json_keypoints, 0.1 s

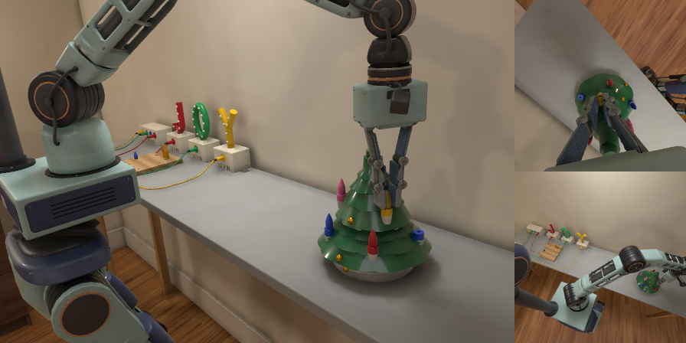R 358 -512 158, 0 0 -100, -87 49 0, 12. Base. Camera -198 -901 438, 57 76 -32, 78 -62 -8
{"arm": {"points": [358.6, -512.2, 277.6, 372.5, -520.4, 157.6, 344.3, -504.5, 157.6]}, "base": [0.0, 0.0, 0.000]}

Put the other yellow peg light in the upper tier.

{"arm": {"points": [358.7, -512.2, 277.9, 377.0, -523.1, 157.9, 340.0, -502.1, 157.9]}, "base": [-0.1, 0.0, 0.000]}
